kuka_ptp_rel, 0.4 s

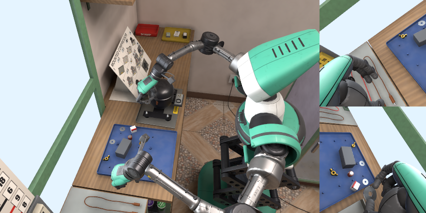R joints 111 43 -88 100 84 -63 25, 570 -71 998, -1 1 -100, 82 57 0, 13, tips 18 27 107, 18 65 108, 6 44 64, -10 41 57, -22 41 52. L joints 98 68 -70 90 88 -82 20, 562 343 1002, -21 -12 -97, -98 9 20, 40, tips 15 -19 124, 24 -74 125, 7 -74 125, -10 -40 66, -21 -39 60. Torso joints 191. Base. Camera 393 747 1848, 9 -68 -73, -99 -14 0

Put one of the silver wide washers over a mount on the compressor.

R: PTP_REL {A1 -1.03, A2 11.78, A3 1.92, A4 -0.97, A5 9.15, A6 -0.27, A7 -18.84}
R: GRIP(0.0)
L: PTP_REL {A1 0.07, A2 0.02, A3 0.04, A4 0.04, A5 0.01, A6 -0.07, A7 0.02}
L: GRIP(39.4)
